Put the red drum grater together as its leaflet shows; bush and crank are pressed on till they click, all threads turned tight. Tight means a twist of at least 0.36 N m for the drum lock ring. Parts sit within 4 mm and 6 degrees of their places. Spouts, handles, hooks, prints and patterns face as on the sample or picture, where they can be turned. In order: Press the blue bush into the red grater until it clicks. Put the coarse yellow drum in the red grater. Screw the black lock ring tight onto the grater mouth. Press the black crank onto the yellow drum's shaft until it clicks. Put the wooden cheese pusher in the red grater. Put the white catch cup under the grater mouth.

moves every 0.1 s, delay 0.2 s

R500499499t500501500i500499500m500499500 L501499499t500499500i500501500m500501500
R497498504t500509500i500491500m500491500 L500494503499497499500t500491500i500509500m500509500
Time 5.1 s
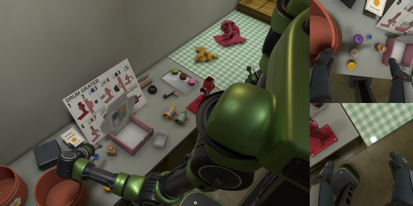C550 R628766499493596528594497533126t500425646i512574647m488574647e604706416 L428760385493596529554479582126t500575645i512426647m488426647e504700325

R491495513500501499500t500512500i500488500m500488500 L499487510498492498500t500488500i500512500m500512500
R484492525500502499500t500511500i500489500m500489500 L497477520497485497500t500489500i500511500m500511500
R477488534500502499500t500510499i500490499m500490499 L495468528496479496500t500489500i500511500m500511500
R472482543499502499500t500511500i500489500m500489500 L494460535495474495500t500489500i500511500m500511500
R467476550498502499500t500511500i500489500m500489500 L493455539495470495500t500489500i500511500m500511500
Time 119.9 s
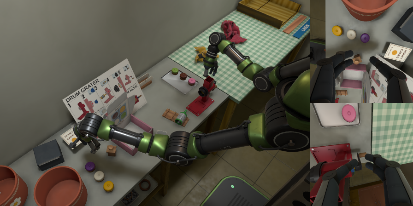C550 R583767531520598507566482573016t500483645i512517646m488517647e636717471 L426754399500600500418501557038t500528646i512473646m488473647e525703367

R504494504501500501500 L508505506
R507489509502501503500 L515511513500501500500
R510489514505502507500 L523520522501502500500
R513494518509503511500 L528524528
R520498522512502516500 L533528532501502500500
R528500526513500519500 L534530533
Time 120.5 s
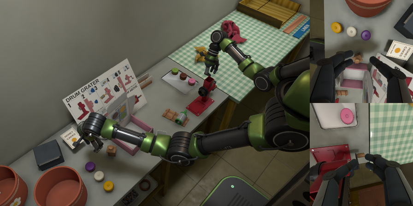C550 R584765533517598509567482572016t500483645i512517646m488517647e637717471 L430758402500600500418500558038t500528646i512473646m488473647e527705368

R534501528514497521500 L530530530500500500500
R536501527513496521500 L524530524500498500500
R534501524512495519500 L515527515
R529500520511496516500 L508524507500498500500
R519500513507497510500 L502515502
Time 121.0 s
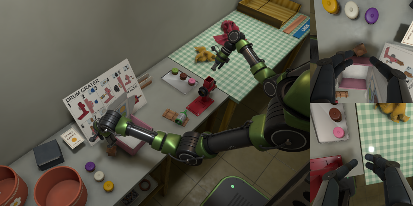C550 R596765546487595528571490570016t500483645i512517646m488517647e652724464 L443772417501600500418500558038t500528646i512473646m488473647e537712372

R510499506504499505500
hold
hold
L501499499
hold
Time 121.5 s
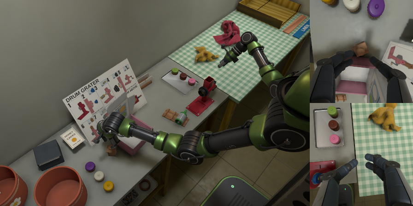C550 R602765550475590534569492572016t500483645i512517646m488517647e655725462 L444777418501600500418500557038t500528646i512473646m488473647e537712373

hold
hold
L501499499
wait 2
L501507499500500501500
L501514500
L502522500
L501524500t500496500i500504500m500504500
L501522499t500495500m500505500
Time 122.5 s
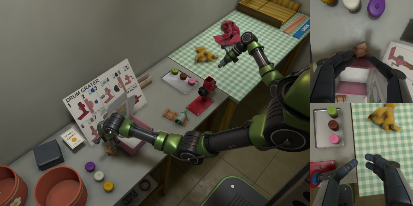C550 R602765550475590534570492571016t500483645i512517646m488517647e655725462 L444780418500600500418500557038t500528646i512473646m488473647e537712373

L501517499t500495500i500505500m500505500
L501509499t500498500i500501500m500501500
Lt500493498i500505499m500505499
L501500499t500497500i500501500m500502500
Lt500493498i500505499m500506499
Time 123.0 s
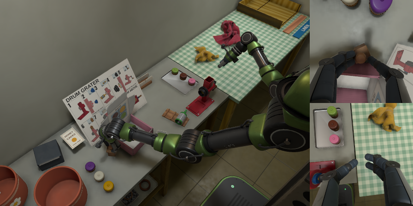C550 R602765550475590534570492571016t500483645i512517646m488517647e655725462 L444788418500600500418500557029t500523646i512477646m488478647e536710374

Lt500503501i500500501m500499501
Lt500503501
Lt500501501i500500501m500500501
Lt500496500i500505500m500505500
Lt500495500
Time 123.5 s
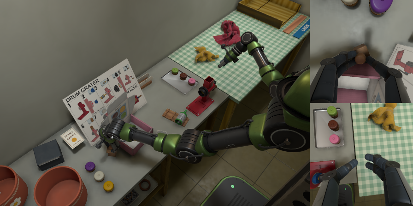C550 R602765550475590534570492571016t500483645i512517646m488517647e655725462 L444788418500600500418500557025t500521645i512479647m488480647e535710374

Lt500495500i500506500m500506500
Lt500499500i500501500m500502500
Lt500493497i500505498m500506498
Lt500487495i500510496m500510496
Lt500484493i500513495m500513495
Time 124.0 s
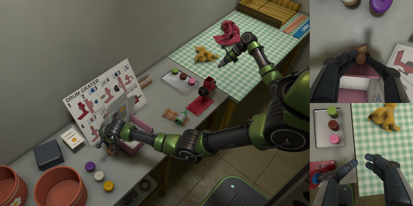C550 R602765550475590534570492571016t500483645i512517646m488517647e655725462 L444788418500600500418500557018t500518646i512483647m488484647e536710374

Lm500512495
Lt500485494m500513495
Li500513495
hold
hold
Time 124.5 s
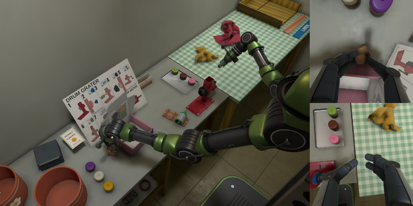C550 R602765550475590534570492571016t500483645i512517646m488517647e655725462 L444788418500600500418500557015t500516645i512484646m488485647e535710374

L501488499500501500500
L502476497500503500500
L507463492500509500500
L514456488500515499500
L525450493499522498500
L534447504499527497500
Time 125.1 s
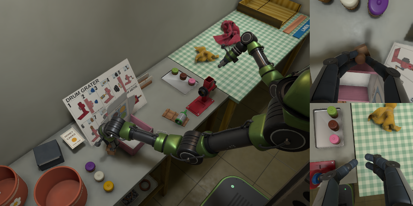C550 R602765550475590534570492571016t500483645i512517646m488517647e655725462 L444782417500600500420500560015t500516645i512484646m488485647e538712372

L544450521498530496500
L550456535498531496500
L554463546498531496500
L556469551498529497500
L557473553498528497500
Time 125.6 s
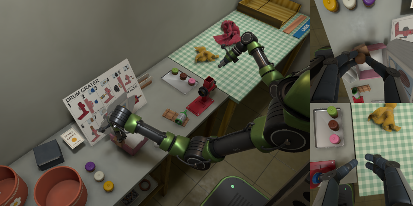C550 R602765550475590534570492571016t500483645i512517646m488517647e655725462 L459762421503600498447503585015t500516645i512484646m488485647e544717371

L558475553499527497500
L559477553499526498500
L559478552500525498500
L560479551500524498500
L561479550500524498500
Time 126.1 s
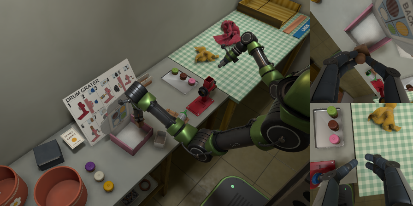C550 R602765550475590534570492571016t500483645i512517646m488517647e655725462 L485749445504600493490507599015t500516645i512484646m488485647e551717382

L562479549500523499500
L562479548501523499500
L563479546501523499500
L564479545501524499500
L564479544501524499500
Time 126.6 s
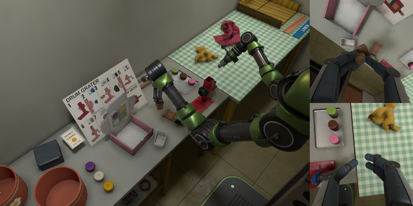C550 R602765550475590534570492571016t500483645i512517646m488517647e655725462 L511740467503600492525507597015t500516645i512484646m488485647e557714393

L565479543502523499500
L565479542502523499500
L566479541502524500500
L567480541502525500500
L567481539502525500500
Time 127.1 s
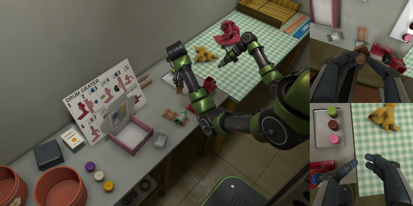C550 R602765550475590534570492571016t500483645i512517646m488517647e655725462 L538732487500600493557506582015t500516645i512484646m488485647e564708406

L566484538502526500500
L563487536503526500500
L557494532503527500500
L549501526503526499500
L535511518502524499500
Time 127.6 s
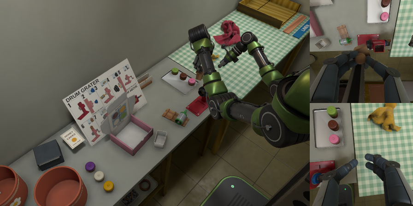C550 R602765550475590534570492571016t500483645i512517646m488517647e655725462 L566725504497600496583505555015t500516645i512484646m488485647e573699419

L522518510502520500500
L511522504501513500500
L504522500501506500500
L500515498
L500508498
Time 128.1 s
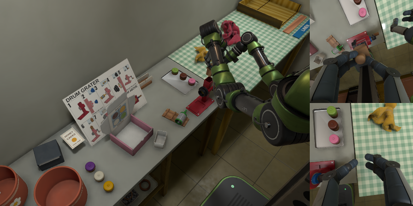C550 R602765550475590534570492571016t500483645i512517646m488517647e655725462 L578731512497600499596504528015t500516645i512484646m488485647e577695424

hold
hold
hold
hold
hold
hold
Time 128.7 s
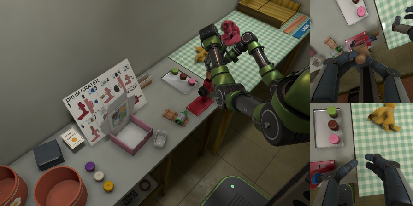C550 R602765550475590534570492571016t500483645i512517646m488517647e655725462 L578735512497600499596503528015t500516645i512484646m488485647e577695423

hold
hold
hold
L499498497
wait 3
Lm500514494
hold
hold
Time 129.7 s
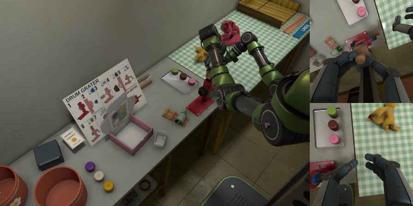C550 R602765550475590534570492571016t500483645i512517646m488517647e655725462 L578734511497600499596503528015t500516645i512484646m488485647e577696423

L500507498500500499500
L500515498500499499500
L500519497
L500516498
hold
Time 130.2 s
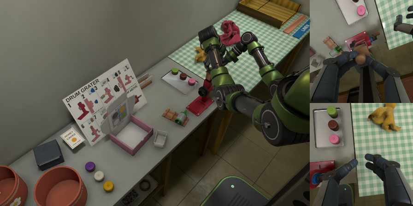C550 R602765550475590534570492571016t500483645i512517646m488517647e655725462 L578738511498600499596502528015t500516645i512484646m488485647e577696422

L500504498
hold
hold
hold
L500505498
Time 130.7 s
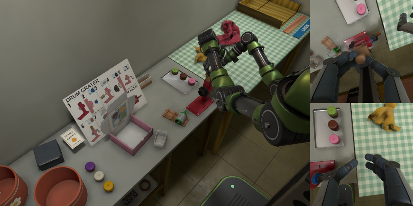C550 R602765550475590534570492571016t500483645i512517646m488517647e655725462 L578741511498600499596502528015t500516645i512484646m488485647e577697422

L500513498
L500520498
L500522498
L500520499
L500516498
hold
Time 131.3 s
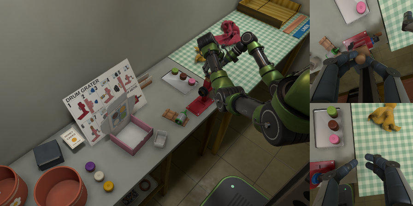C550 R602765550475590534570492571016t500483645i512517646m488517647e655725462 L578748511498600499596502529015t500516645i512484646m488485647e577698421

L500503498
hold
hold
hold
Lt500493498i500507498m500507498
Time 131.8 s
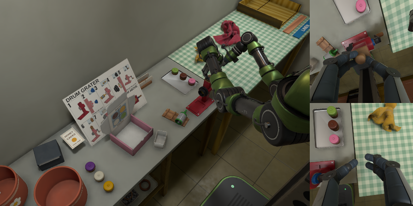C550 R602765550475590534570492571016t500483645i512517646m488517647e655725462 L578751511498600499596502529015t500516645i512484646m488485647e577698421

Lt500501500i500501500m500501500
Lt500501500i500498500m500498500
Lt500502500i500497500m500497500
Lt500503500i500496500m500496500
Lt500508500i500492500m500491500
Lt500508500
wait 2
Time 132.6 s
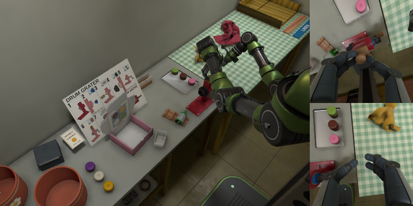C550 R602765550475590534570492571016t500483645i512517646m488517647e655725462 L578751511498600499596502529025t500521645i512479647m488480647e577698421

hold
L500494498
L500484498
L499472496501498501500t500495500i500505500m500506500
L496464493503495502500
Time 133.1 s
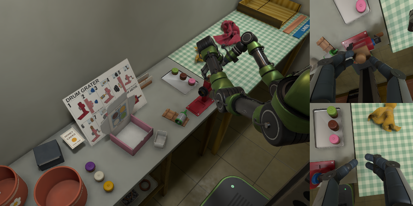C550 R602765550475590534570492571016t500483645i512517646m488517647e655725462 L578750511498600499596502529036t500527645i512474647m488474647e577698421

L486467483505490504500i500505500m500506500
L473477468507485506500t500496500i500505500m500504500
L462491455508482508500i500503499m500503499
L455503446508481508500t500492498i500506498m500506498
L451512443508482508500t500498499i500502499m500502499
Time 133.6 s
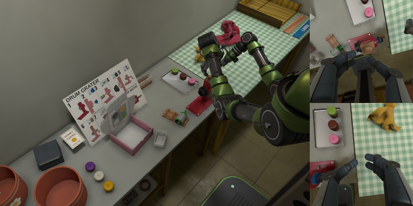C550 R602765550475590534570492571016t500483645i512517646m488517647e655725462 L570738503491599506590506543023t500521645i512481647m488481647e577708411

L451517442507483508500t500494498i500505499m500505499
L452520443507484507500t500502501i500499501m500498501
L452521443507484507500i500498501
L452521443507484507500
L453521442507484508500
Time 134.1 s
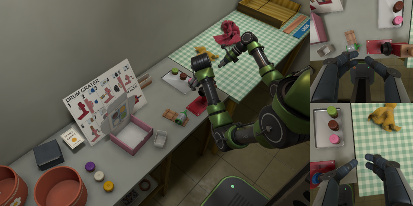C550 R602765550475590534570492571016t500483645i512517646m488517647e655725462 L549745479478597513575508565017t500518645i512483646m488484646e577723385

L453522442507484508500
L453523442507484508500
L453523442506483508500
L454524443506483508500
L455525444507483508500
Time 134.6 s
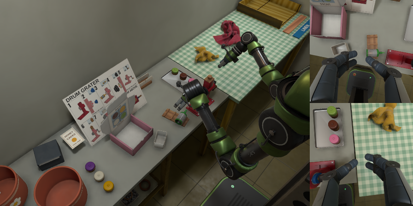C550 R602765550475590534570492571016t500483645i512517646m488517647e655725462 L529755455464592516557508582020t500519645i512482646m488482646e582730362

L457527445507484508500
L461529449507484508500
L467532456507484507500
L474534466506485507500
L482535476506487506500
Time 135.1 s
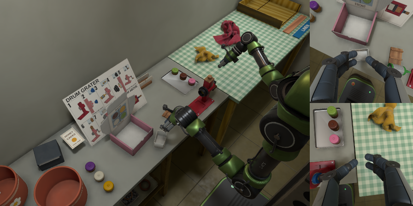C550 R602765550475590534570492571016t500483645i512517646m488517647e655725462 L511767432451586515535503594020t500519645i512482646m488482646e593731347

L490533485504490505500
L495529492
L499521497
hold
L501504500
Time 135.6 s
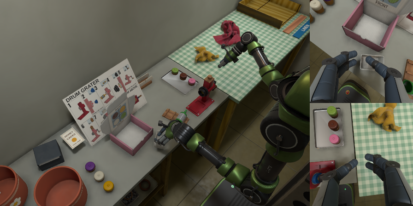C550 R602765550475590534570492571016t500483645i512517646m488517647e655725462 L505780426444582512522500598020t500519645i512482646m488482646e597731344

hold
hold
L500499499
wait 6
L501500500
hold
hold
hold
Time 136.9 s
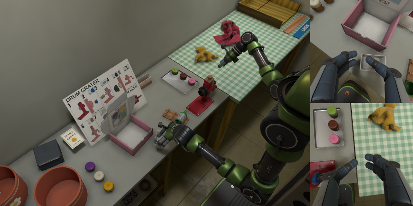C550 R602765550475590534570492571016t500483645i512517646m488517647e655725462 L506781426444582513522500598020t500519645i512482646m488482646e597731344

L500507500
L500514500
L500523500
L500528500
L500530499
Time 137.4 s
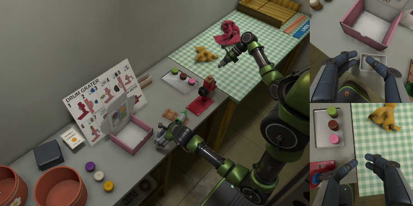C550 R602765550475590534570492571016t500483645i512517646m488517647e655725462 L506784427444582512522500598020t500519645i512482646m488482646e597731344

L500527499t500497500i500504500m500504500
L501522499t500498500i500501500m500502500
L501516499t500494498i500505498m500505498
L501510499t500499500i500501500m500501500
L500504499t500496499i500504499m500504499
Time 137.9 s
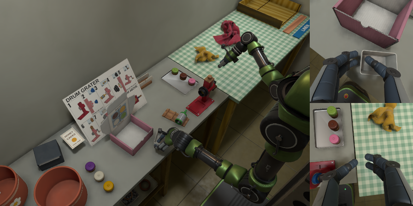C550 R602765550475590534570492571016t500483645i512517646m488517647e655725462 L506796427444582512522500598015t500516645i512484646m488485646e595731345

Lt500500501i500500501m500500501
Lt500498500i500501500m500501500
Lt500494498i500504499m500505499
Lt500499500i500501500m500501500
Lt500500501i500501501m500502501
Lt500499502i500502501m500503501
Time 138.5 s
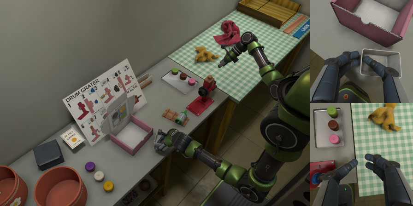C550 R602765550475590534570492571016t500483645i512517646m488517647e655725462 L505797427444582513522500598006t500511644i512488645m488489646e595731346

Li500503501
Lt500496500i500505500m500505500
Lt500495500i500505500m500505500
Lt500499500i500505500m500501500
Lt500497499i500502499m500503499
Lt500492496i500505497m500506497
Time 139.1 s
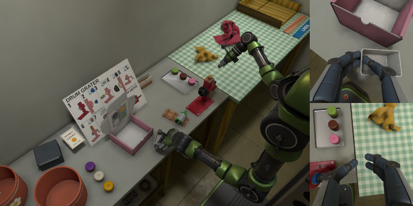C550 R602765550475590534570492571016t500483645i512517646m488517647e655725462 L505797427444582513522500598000t500509646i512491647m488492647e595731346

Lt500487493i500508495m500510495
Li500509496
Lt500488494m500510495
hold
Li500509496
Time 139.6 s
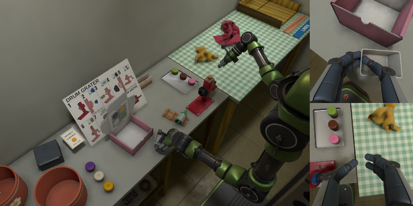C550 R602765550475590534570492571016t500483645i512517646m488517647e655725462 L505797427444582512522500598000t500508645i512493646m488493646e595731346

hold
hold
L500490499
L501479500501501501500
L505468505501504501500
L511463511502507501500
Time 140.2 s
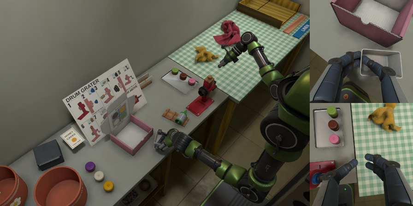C550 R602765550475590534570492571016t500483645i512517646m488517647e655725462 L505796427444582513522500598000t500508645i512493646m488493646e595731345

L520464524503510501500
L529468535504512501500
L537473546504513501500
L541479551503514501500
L544485554503515501500
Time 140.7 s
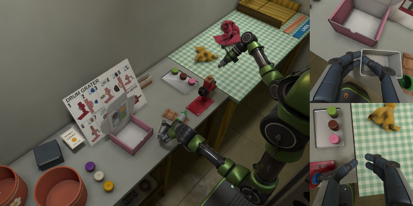C550 R602765550475590534570492571016t500483645i512517646m488517647e655725462 L511783434445581521532498595000t500508645i512493646m488493646e596731344

L545491555502515501500
L547495555501515500500
L548500553500514499500
L547504551498514499500
L545509548497513498500
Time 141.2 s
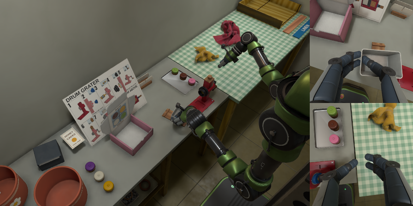C550 R602765550475590534570492571016t500483645i512517646m488517647e655725462 L531777460450579535553496585000t500508645i512493646m488493646e590732350

L538516543497512499500
L530523538497510499500
L522526530498508500500
L517525524498505500500
L514521517499503500500
